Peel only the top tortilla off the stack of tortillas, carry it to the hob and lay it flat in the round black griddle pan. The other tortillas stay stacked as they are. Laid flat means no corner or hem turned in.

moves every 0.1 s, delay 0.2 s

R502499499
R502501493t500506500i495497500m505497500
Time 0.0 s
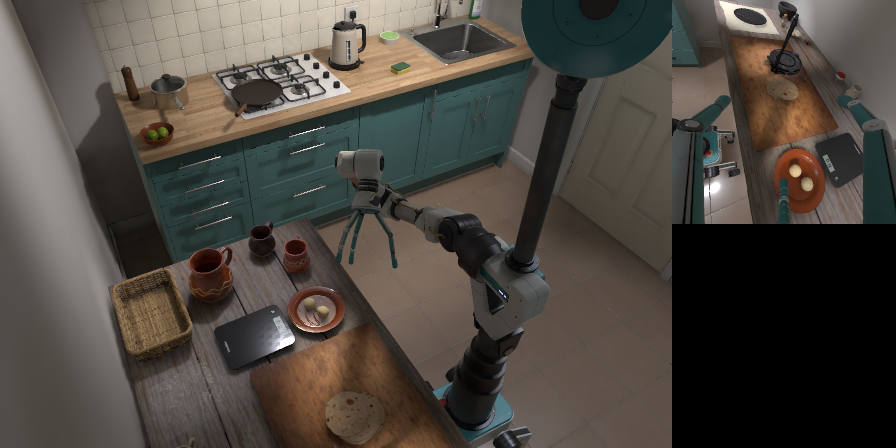C544 R517772496491566425403512522175t500404700i583548700m417548700e540799594

R503505483501499499500t500512500i490494500m510494500
R504511468501498499500t500512500i490494500m510494500
R506517453502497498500t500511500i491495500m509495500
R505519450502497498500t500511500i490495500m510495500
R503518455502497498500t500511500i490495500m510495500
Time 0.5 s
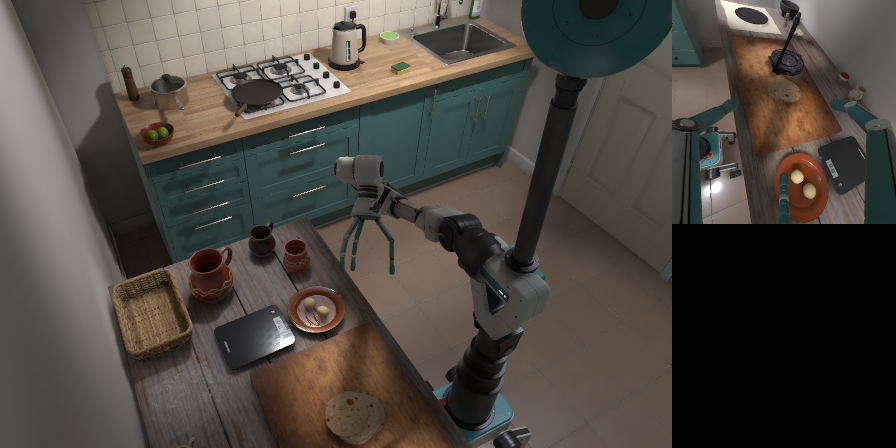C544 R518774490493567426403513520154t500417700i572542700m428542700e540796594

R500516462501497498500t500511500i491495500m509495500
R499516465501497498500t500511500i491494500m509494500e494470503
R496517467501497498500t500511500i491494500m509494500e484490491
R492517468501497498500t500511500i490494500m510494500e471517474
R490518467501496498500t500511500i490495500m510495500e465532464
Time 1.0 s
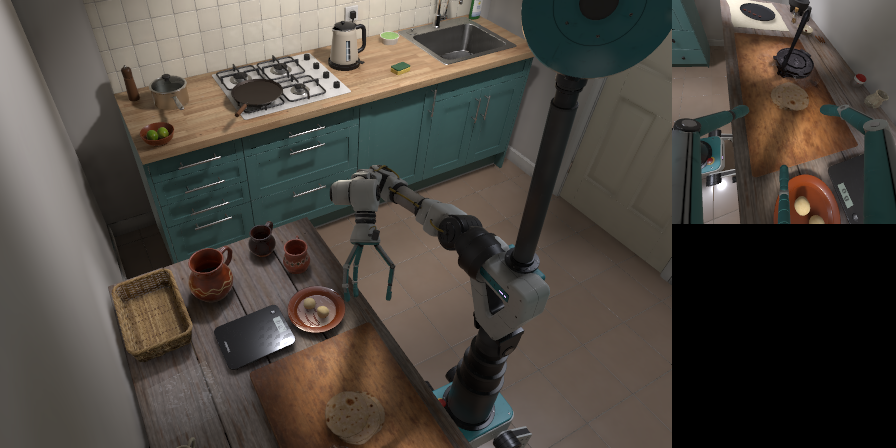C544 R518783473499570428403516516119t500435700i558533700m443533700e538779598

R487520466502496497500t500511500i490494500m510494500
R484526462503495497500t500511500i490494500m510494500
R478533457504494496500t500512500i490494500m510494500
R472539453505492495500t500512500i490494500m510494500
R469541453505492495500t500512500i489494500m511494500
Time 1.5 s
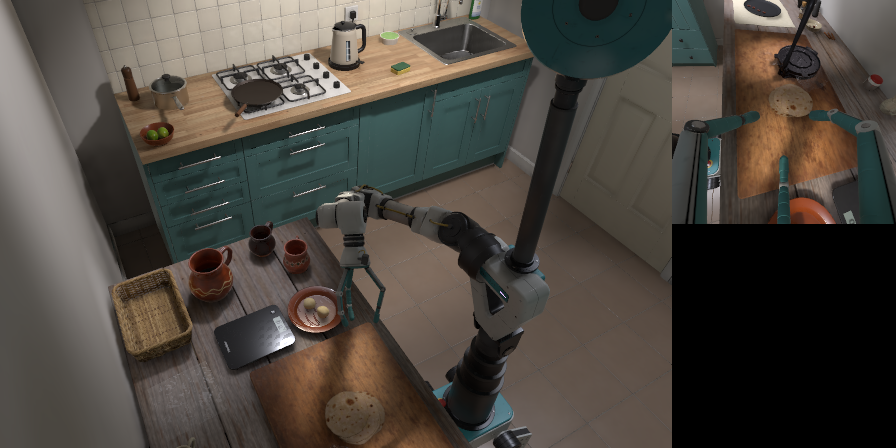C544 R514791460506571430402519511087t500451700i543525700m457525700e523789583

R467541454505492495500t500512500i489494500m511494500
R467541456505492496500t500513500i489494500m511494500
R467540457505492496500t500511500i489494500m511494500
R469538459504493496500t500506500i495497500m505497500
R474531466504494496500t500503500i496497500m504497500
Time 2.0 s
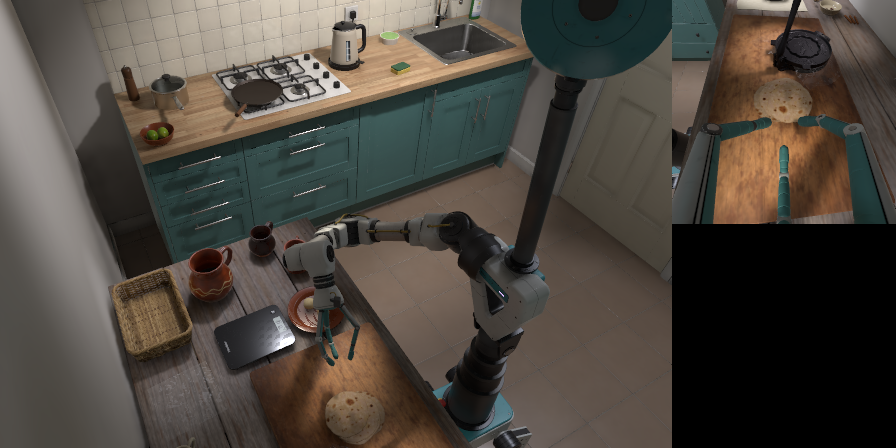C544 R500811439521575438404527500044t500474700i525515700m475515700e511801558

R481524475503496497500t500506498i493496498m507496498
R489513485t500501500i498499500m502499500
R495506493t500499500
R499501497500500501500
hold
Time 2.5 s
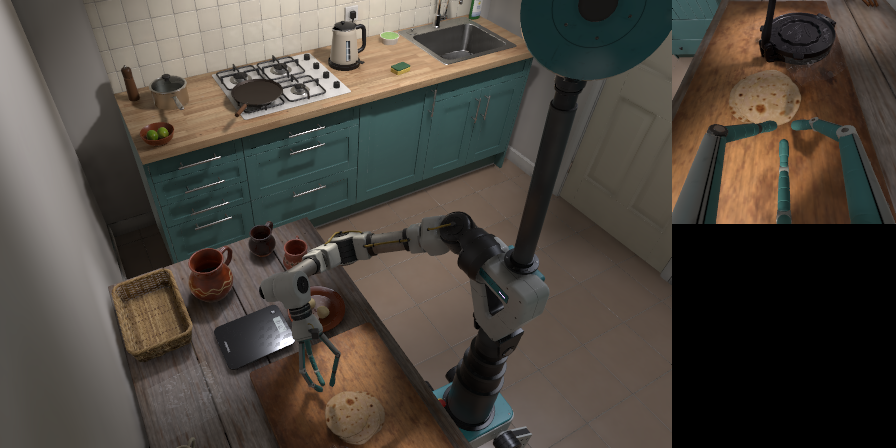C544 R491823427530577443406533494027t500480699i517510699m483510699e507804541

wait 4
R502498500
R503498500
hold
R503498499
hold
